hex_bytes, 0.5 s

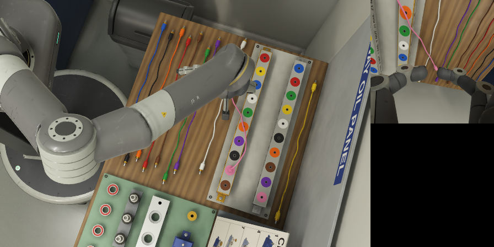R 112 1252 393, 4 99 15, -99 2 11, 15, tips 0 -20 158, 30 124 157, 0 18 160, -30 125 157. Base. Camera 1408, 0 97 23, 100 0 0

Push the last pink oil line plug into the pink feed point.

3B4897B355F78B95BEE73800800800800800800800800800800800800800800800
